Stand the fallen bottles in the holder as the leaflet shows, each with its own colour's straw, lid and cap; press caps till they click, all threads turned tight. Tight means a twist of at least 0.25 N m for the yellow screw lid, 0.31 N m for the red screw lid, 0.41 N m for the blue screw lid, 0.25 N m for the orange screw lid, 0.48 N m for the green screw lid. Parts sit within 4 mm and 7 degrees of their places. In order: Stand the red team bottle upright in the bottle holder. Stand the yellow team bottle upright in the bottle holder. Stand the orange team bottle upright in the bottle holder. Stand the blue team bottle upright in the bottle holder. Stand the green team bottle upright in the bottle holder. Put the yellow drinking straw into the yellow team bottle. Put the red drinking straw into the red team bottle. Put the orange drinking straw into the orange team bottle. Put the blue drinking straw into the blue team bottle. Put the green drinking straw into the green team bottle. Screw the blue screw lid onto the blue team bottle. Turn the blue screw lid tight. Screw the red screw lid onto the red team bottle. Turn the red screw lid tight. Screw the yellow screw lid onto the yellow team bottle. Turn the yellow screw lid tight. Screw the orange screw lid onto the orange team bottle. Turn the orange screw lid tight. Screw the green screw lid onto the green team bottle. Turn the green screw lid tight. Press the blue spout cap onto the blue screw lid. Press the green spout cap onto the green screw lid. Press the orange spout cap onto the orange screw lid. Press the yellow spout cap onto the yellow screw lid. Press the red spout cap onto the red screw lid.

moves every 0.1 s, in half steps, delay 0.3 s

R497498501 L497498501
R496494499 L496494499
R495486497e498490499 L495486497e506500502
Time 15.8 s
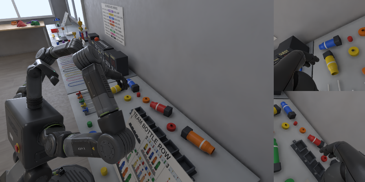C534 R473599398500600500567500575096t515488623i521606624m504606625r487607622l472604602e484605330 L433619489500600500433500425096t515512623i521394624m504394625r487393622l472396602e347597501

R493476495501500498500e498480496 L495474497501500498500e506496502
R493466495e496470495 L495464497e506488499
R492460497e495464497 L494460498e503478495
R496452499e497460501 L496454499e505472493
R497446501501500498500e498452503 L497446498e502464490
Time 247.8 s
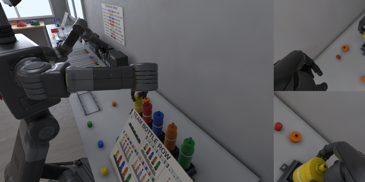C534 R503646447499600500588501548048t515515624i524579625m506578625r490540562l479540556e506564367 L446596493500600500405500468008t515470625i515437626m506457575r490460566l478461559e366597508

R499496499499582499500e476510563
R499498499499554499500
R501496499499536499500t506539488r500501498l500501499
R500498497499532499500
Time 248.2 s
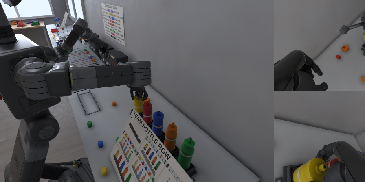C534 R503646447499600500597501477048t514515624i525578625m507578625r490540559l479540553e502569383 L446595494500600500405500468008t515470625i515437626m506457575r490460566l478461559e366596508

R500498497499532499500
R499498499499534499500r499502499
R499496499500534500500
R500496497500532500500
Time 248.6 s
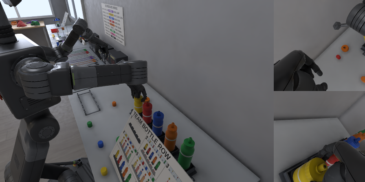C534 R503646447500600500585500448048t514515624i524578625m506578625r490542556l478541552e499571389 L446596494500600500405500468008t515470625i515437626m506457575r490460566l478461559e366597508

R500496497500524500500
R500498497499518499500
R500498497499514499500t511539488
R499498499500498500500
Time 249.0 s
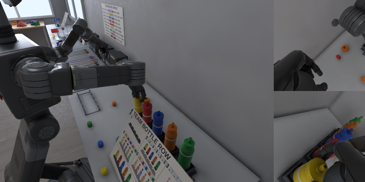C534 R503646447499600500572500430048t511515624i524578625m507578625r490543556l478542551e498574392 L446596494500600500405500468008t515470625i515437626m506457575r490460566l478461559e366597508

Rt514540488m498479494
hold
R500498497
hold
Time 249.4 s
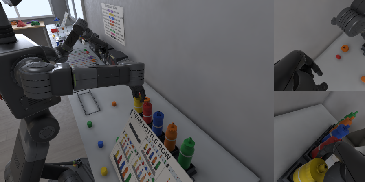C534 R503646447499600500567500426048t510515624i525577625m507578625r490543556l478542551e497575393 L446596494500600500405500468008t515470625i515437626m506457575r490460566l478461559e366597508

Rt511535491i497484497m499483495
Rt505515498i499493499m499493498
Rt500499500i500501500m500501500
R500496497500502500500t500499500
Rt501499500i500502500m500501500
Rt501499500i500502500m500502500
Rt501496500i500505500m500504500r500500501
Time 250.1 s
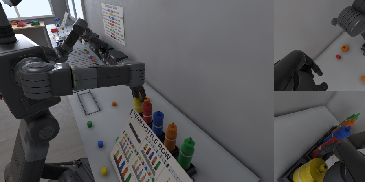C534 R503646447499600500569500428050t511514624i525578625m506579625r490543556l478542551e497574392 L446596494500600500405500468008t515470625i515437626m506457575r490460566l478461559e366597508

Rt503494500i500506500m500506500r500499502l500498504
Rt503497500i499503500m500503500r500498506l500499503
Rt503500500i499500500r500499503l501498504
R499488499t501497500i499504500m500504500r500499506l501498503
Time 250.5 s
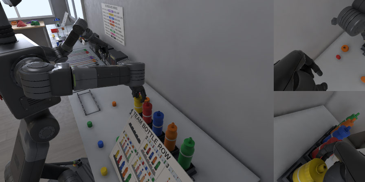C534 R503646447499600500569500427058t511510624i525583625m507583625r490543556l478541552e497574392 L446596494500600500405500468008t515470625i515437626m506457575r490460566l478461559e366597508

R499460501500496500500t501491500i500510500m500509500r500499505l501499503
R503442511500490500500e504452504
R512454531500478500500l500500502e496448521
R518480551500466500500r500500501e488468530
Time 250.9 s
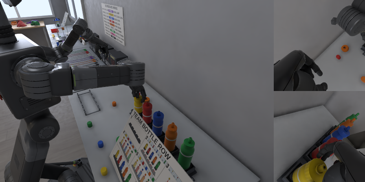C534 R503645447499600500569500427066t514506624i524587626m507587625r490541563l479539557e497574392 L446596494500600500405500468008t515470625i515437626m506457575r490460566l478461559e366597508

R521508562500454500500l500500501e484492531
R525524566501446499500
R527536567501438499500
R525542569501432499500
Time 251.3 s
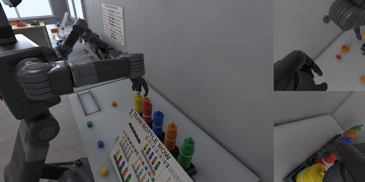C534 R506638454499600499580500440080t515499624i524594625m507594625r490540566l478538559e497566395 L446596494500600500405500468008t515470625i515437626m506457575r490460566l478461559e367597508

R525544566501430499500
R524546565503430500500
R525546563503432500500
R524548559501438499500
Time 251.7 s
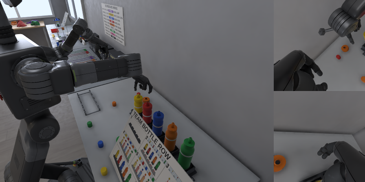C534 R511645468499600499598500478081t515499624i524594625m507594625r490540566l478539559e494568400 L446596494500600500405500468008t515470625i515437626m506457575r490460566l478461559e367597508

R521546553503446497500
R515548545503452500500
R512550531503460500500
R507544518503470500500
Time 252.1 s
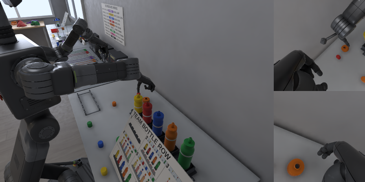C534 R516655481500600499597501522081t515499624i524594625m507594625r490540566l478539559e492574402 L446596494500600500405500468008t515470625i515437626m506457575r490460566l478461559e367597508

R504528507
R500508500501494499500
R499498499
hold
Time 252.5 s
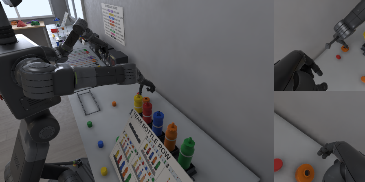C534 R518664487500600499589500546081t515499624i524594625m507594625r490540566l478539559e489581404 L446596494500600500405500468008t515470625i515437626m506457575r490460566l478461559e367597508

R500500497t500503500i500499500m500498500
R499520499t500506500i500495500m500495500
R499542499501500501500t500506500e478526515
R496556499t500506500i500495500m500495500
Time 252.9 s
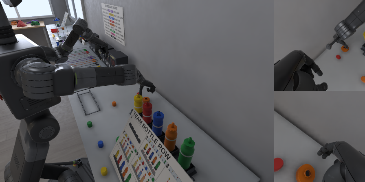C534 R518664487501600500588500547081t515499624i524594625m507594625r490540566l478539559e488582404 L446596494500600500405500468008t515470625i515437626m506457575r490460566l478461559e367597508

R499552499t500506500i500495500m500495500
R497548497t500505500i500495500m500495500
R500538497t500505500i500495500m500495500
R500522497t500505500i500495500m500495500
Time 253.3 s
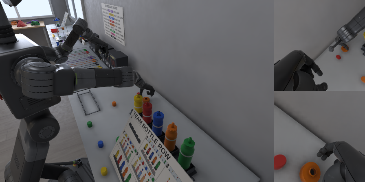C534 R518673487500600500588500547067t515506624i524588625m507588625r490540566l478539559e485586406 L446595494500600500405500468008t515470625i515437626m506457575r490460566l478461559e366597508

Rt500504500i500495500m500495500
Rt500504500i500495500m500495500
R499498496t500499500i500495500m500495500
Rt500502500i500498500m500498500
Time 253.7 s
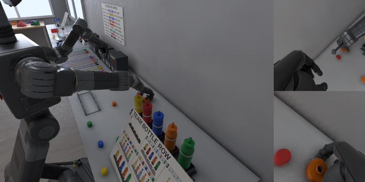C534 R518680487500600500588500547055t515512624i524582625m506581625r490540566l478539559e480592408 L446596494500600500405500468008t515470625i515437626m506457575r490460566l478461559e366597508

Rt501519498i499493499m500492498r500500498l501501499
Rt502534493i498487498m499487496r500500497l501501497
Rt503540489i498482496m499482494
R499498499t503538489r500500497l501500497
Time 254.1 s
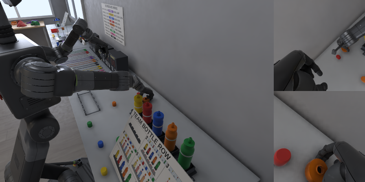C534 R518680487500600500588500547052t515512624i524578626m506578626r490540566l478539559e480592408 L446596494500600500405500468008t515470625i515437626m506457575r490460566l478461559e366597508

Rt503539488i498479495m500480493r500500497
Ri498479496m500480494l500500498
R500488497r500500497l500500498
R500466497
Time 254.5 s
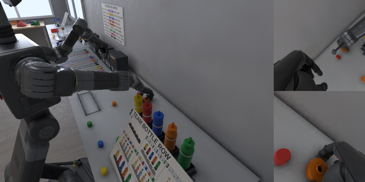C534 R518680487500600500588500547048t515515624i524578625m505578625r490540562l479539556e480592408 L446596494500600500405500468008t515470625i515437626m506457575r490460566l478461559e366597508

R500442497r500501497l500501498
R500428497e538448484
R499428496e534448485
R500434497r500501499l500501499e525454488
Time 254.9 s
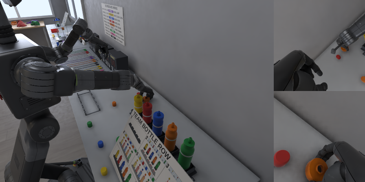C534 R518676487500600500588500547048t515515624i524578625m505578625r490540559l479540553e481591407 L446596494500600500405500468008t515470625i515437626m506457575r490460566l478461559e366597508

R499448499
R499470499
Rr499501499
hold
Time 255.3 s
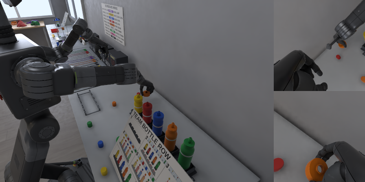C534 R518663487500600500588500547048t515515624i524578625m505578625r490542557l478541552e488581404 L446596494500600500405500468008t515470625i515437626m506457575r490460566l478461559e366597508

hold
B499497500
B497487500
B493472500
B490462500
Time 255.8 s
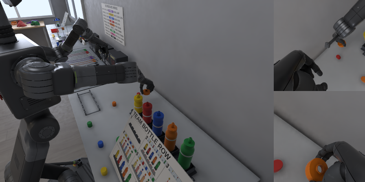C534 R518661487500600500588500547048t515515624i524578625m505578625r489543556l478541551e490579403 L446596494500600500405500468008t515470625i515437626m506457575r490460566l478461559e366597508

B490461500
B492470500
hold
hold
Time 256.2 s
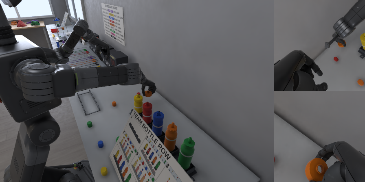C534 R523661480500600500588500547048t515515624i524578625m505578625r489543556l478541551e495579394 L451596486500600499405500468008t515470625i515437626m506457575r490460566l478461559e372597499

hold
hold
hold
hold
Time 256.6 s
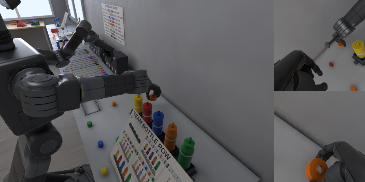C534 R528661470499600501588500547048t515515624i524578625m505578625r489543556l478541551e498579388 L456595476500600500405500468008t515470625i515437626m506457575r490460566l478461559e374597492

Rt502539488
hold
hold
hold
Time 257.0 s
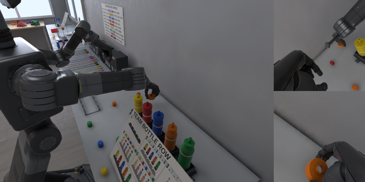C534 R527661472500600500588500547048t515515624i524578625m505578625r489543556l478541551e498579388 L455596478500600500405500468008t515470625i515437626m506457575r490460566l478461559e375597492

hold
R504464490500488500500
R511428480500474500500
R519398474501460499500
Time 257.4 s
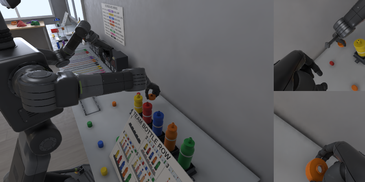C534 R527661472500600500588500547048t514515624i524578625m505578625r489543556l478541551e498579388 L455596478500600500405500468008t515470625i515437626m506457575r490460566l478461559e375597492

R519392469500450500500e550432428
R523388456500438500500e548426413
R526390439500430500500
R527412420500430503500
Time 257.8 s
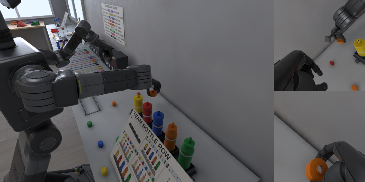C534 R528650469500600500580500559048t514515624i524578625m505578625r489543556l478541551e504572381 L455596478500600500405500468008t515470625i515437626m506457575r490460566l478461559e375597492

R525438405500430503500
R525466394499430501500
R522482394500430500500
R521496392499428501500
